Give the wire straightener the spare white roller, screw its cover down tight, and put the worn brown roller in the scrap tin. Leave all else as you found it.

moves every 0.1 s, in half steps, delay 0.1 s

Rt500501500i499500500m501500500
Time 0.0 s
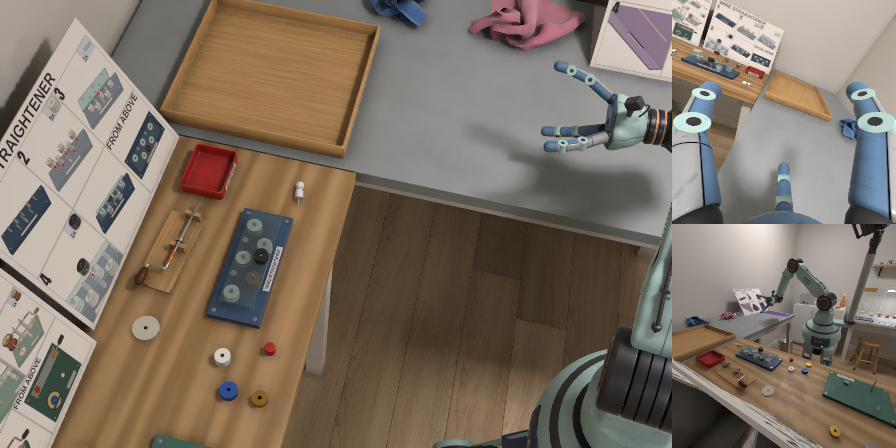C556 R603766491403510521522514596142t500418647i571541647m429541647e632690434

R494500497491500494500t500512500i490494500m510494500
R487498492478500488500
R475498481467502482500t500510499i491495499m509495499
R459498470460502476500t500507499i491495499m509495499
R442498461456500472500t500506500i490495500m510495500
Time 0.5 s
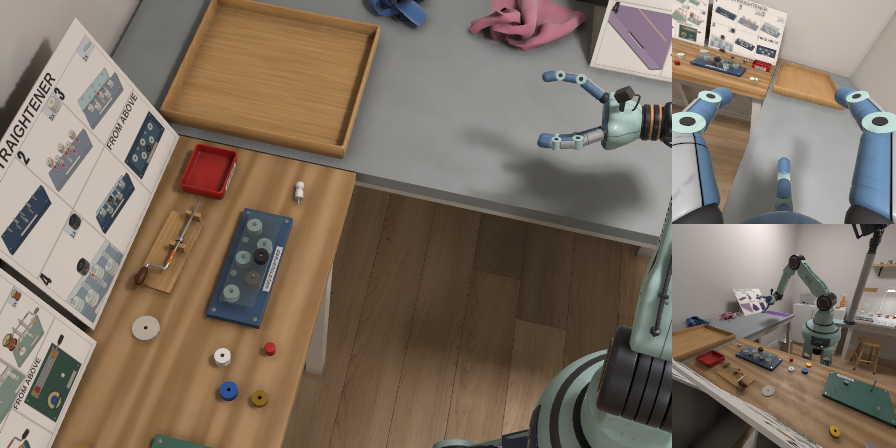C556 R599766488405524518525530592122t500431647i559534647m441534647e628685430

R431498455454502465500t500505500i490494500m510494500
R424496449454504461500t500506500i489494500m511494500
R422496447459508456500t500507500i490494500m510494500
R422498447464510455500t500508500i490494500m510494500
R422498447468514455500t500508500i490494500m510494500
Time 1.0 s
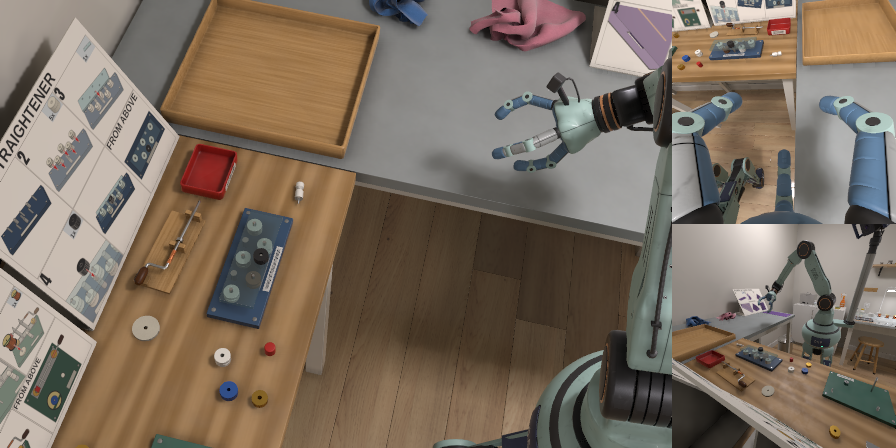C556 R580766474421561505545551573091t500441646i544526647m456526647e609670412

R424498449475518457500t500509500i490494500m510494500
R422498447481520458500t500509500i490494500m510494500
R423498445487522461500t500511500i490494500m510494500
R423498445494526466500t500512500i489494500m510494500
R423500445501528474500t500512500i490495500m509494500
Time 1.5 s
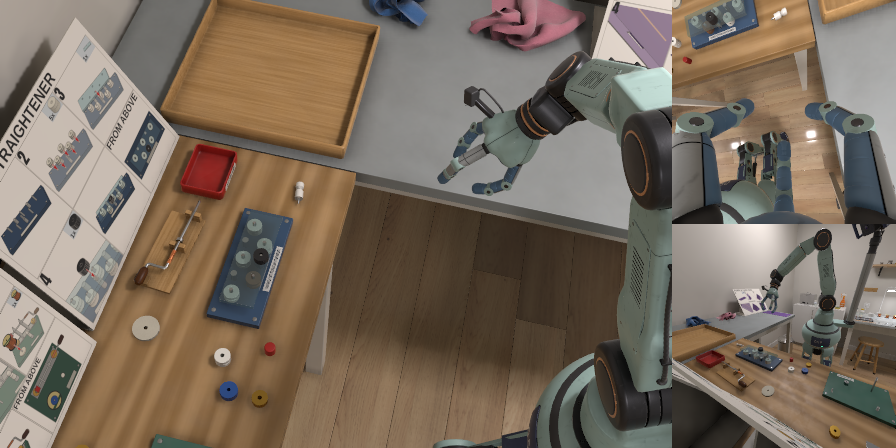C556 R560767459452588504575539553059t500456647i529517647m471517647e594662388

R423500445506528479500t500512500i495497500m505497500
R425500443510528488500t500512500i497498500m504498500
R427500444515528497500t500504499i494496498m506497498
R427502444515526505500t500515494i478487489m522487489
R427502444516524513500t500505499i494496498m506496498
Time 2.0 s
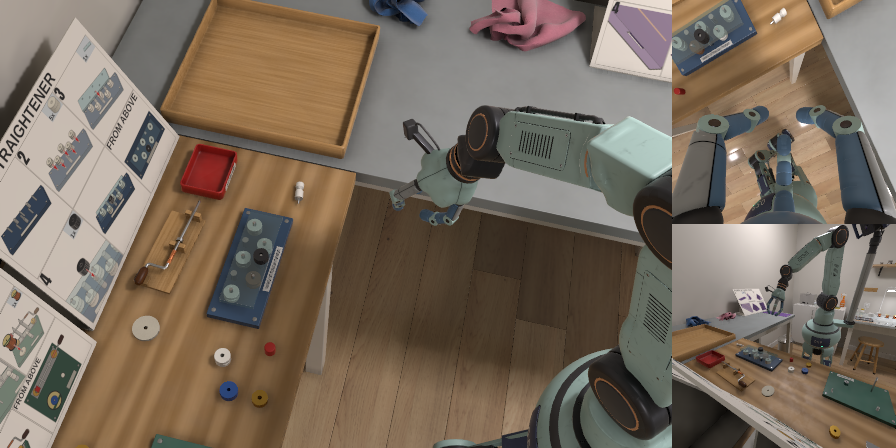C556 R539767444468592523591523534033t500472646i519511646m480511646e594659368

R429502446515522519500t500515495i485492492m515491492
R431502447514518525500t500496504i512507506m488507506
R429504446510512532500t500495503i512507505
R429504444508508536500
R434504449502508535500
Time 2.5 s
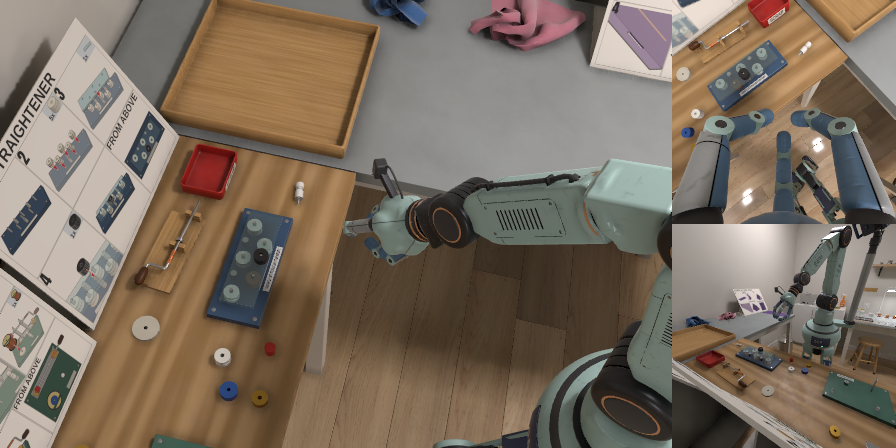C556 R518768428451577541587543523029t500476646i519511646m481511646e597658364

R440502452496506532500
R452500463491504529500m499501500
R472502477489506524500
R486502487493506517500
R495502495497504508500
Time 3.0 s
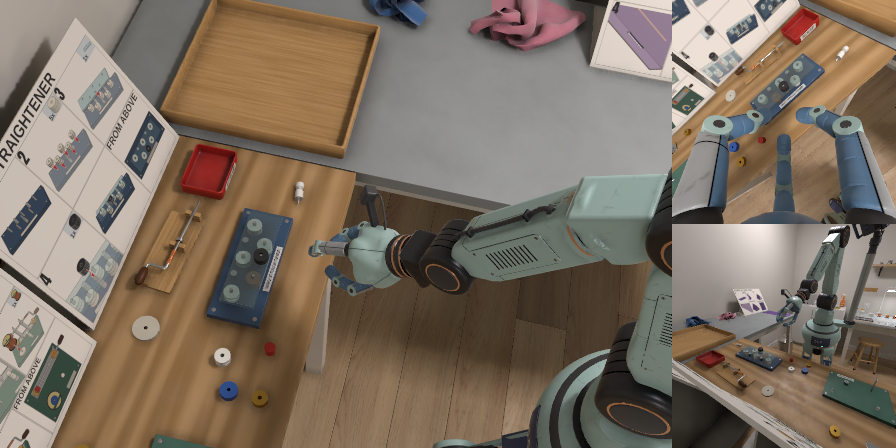C556 R507768420437566540576563516033t500475647i521512646m479512647e594659365

hold
hold
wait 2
B501499500
B507495500
B519488500
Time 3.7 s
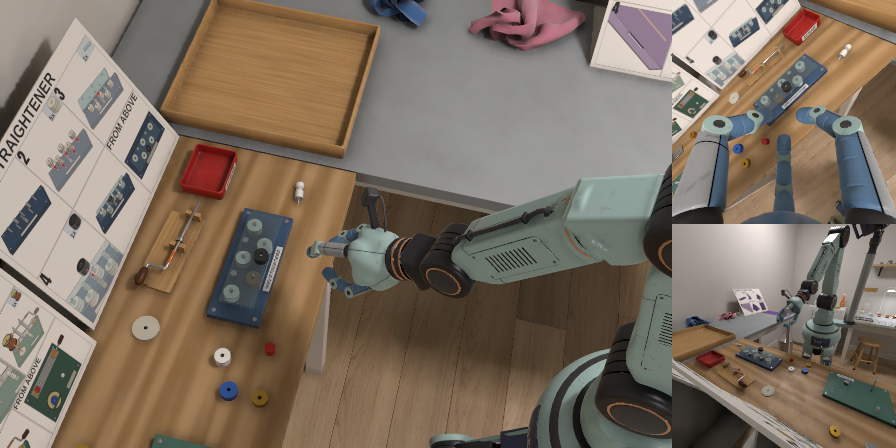C556 R507768419436566541575564514033t500475647i521512646m479512647e593659366

B531480500
B539474500
B542471500
B540473500
B532478500
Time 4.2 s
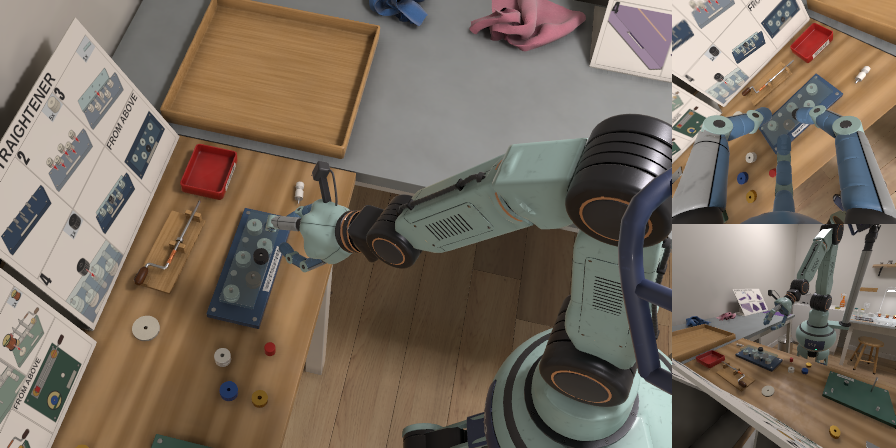C556 R487768432436566540575564514033t500475647i521512646m479512647e577659376

B520487500
B508495500
hold
hold
hold
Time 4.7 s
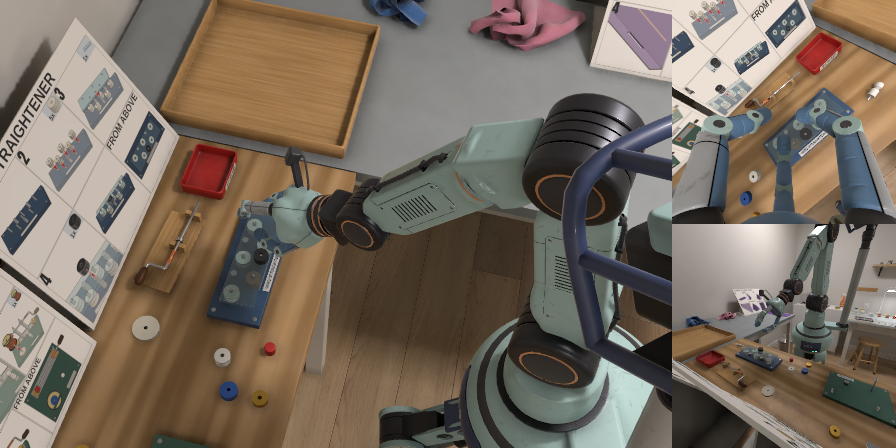C556 R480768436436566541575564514033t500475647i521512646m479512647e567659383

hold
hold
hold
R500510502492502488500
R499522504482504476500
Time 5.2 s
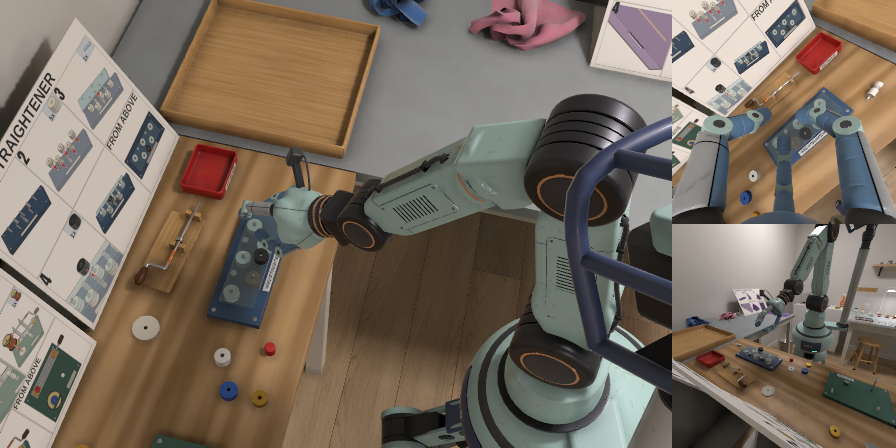C556 R480769436437567540576563514033t500475647i521512646m479512647e567659382

R495530503473506469500
R495534503468510464500
R497538506463516459500
R499538508461520458500
R497540506461524460500
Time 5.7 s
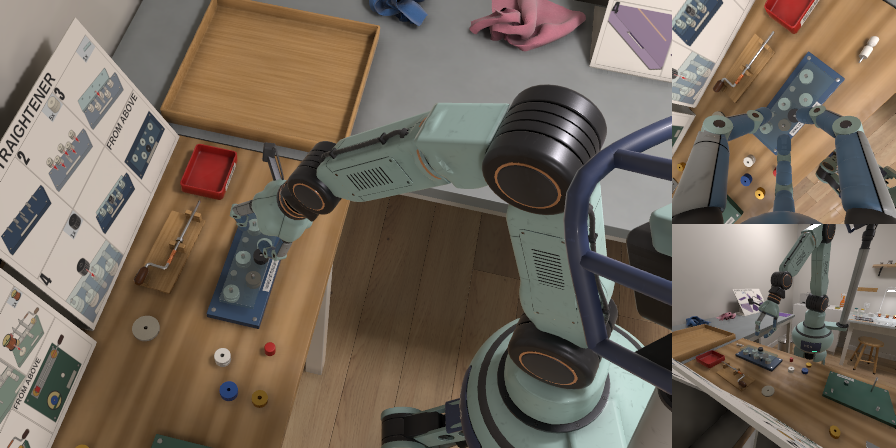C556 R480778437467592522593535491033t500475647i521512646m479512647e558661388

R497540504464528461500
R497540504474528467500
R499542504480526476500
R500542502488518486500
R500538502
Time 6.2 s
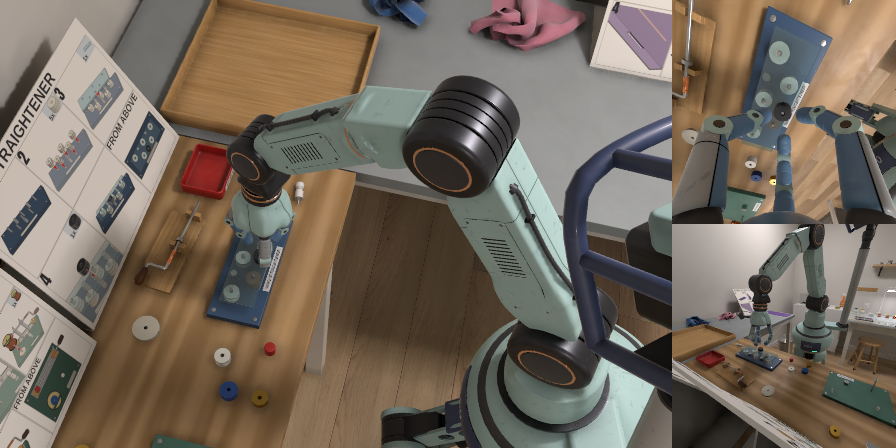C556 R481790438499600501593501462033t500475647i521512646m479512647e539671399

R500530500
R500522498
hold
hold
hold
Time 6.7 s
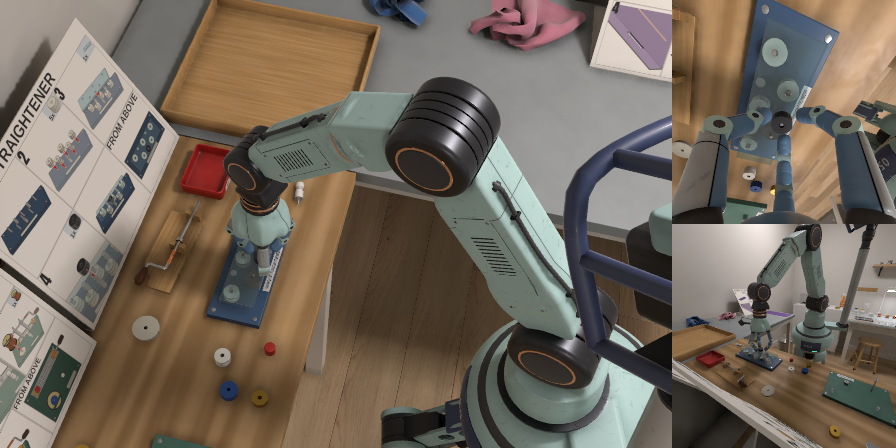C556 R481796437500600500592500461033t500475647i521512646m479512647e535674402

R498502502t500505500i496498500m505497500
R496502501
R496502499t500505500i496498500m505497500
R498500500500492500500t500505500i496498500m505497500
R500500500500454500500t500505500i496498500m505497500
R500500500500412500500t500503500i496497500m501500499
